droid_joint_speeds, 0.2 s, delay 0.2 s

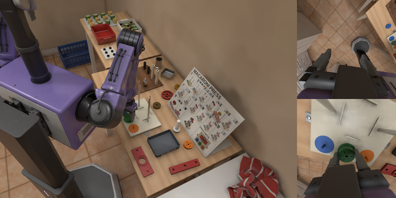R joints 124 -8 12 120 -55 -9 80, 367 -156 827, 0 0 -100, -13 -99 0, 49. L joints 165 -15 -51 100 52 -100 -21, 375 451 1281, 0 0 -100, 0 -100 0, 94. Torso joints 815. Base. Camera -288 -566 1825, 62 27 -74, 45 -89 5

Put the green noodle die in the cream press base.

[-0.07, -0.05, -0.03, -0.05, -0.01, 0.05, 0.00, 0.58, 0.00, 0.00, 0.00, 0.00, 0.00, 0.00, 0.00, 0.00, 0.000, 0.000, 0.000, 0.00]
